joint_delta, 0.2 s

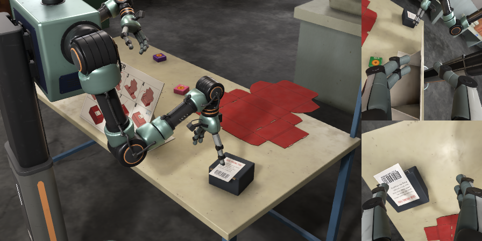R joints 6 0 109 0 -115 -90, 432 -235 125, 0 0 -100, 0 100 0, 126, tips 0 -75 146, 12 74 147, -12 74 147. L joints 17 44 99 106 -108 53, 422 262 330, -19 -81 -56, -86 -14 49, 44, tips 0 31 145, 12 -30 146, -12 -30 146. Torso joints 799. Base. Camera -305 -1309 1048, 43 74 -52, 86 -52 -3

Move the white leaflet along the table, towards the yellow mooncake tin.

R499501501502500501500 L500500501500500501501t500500500i500500500m500500500 B499501500
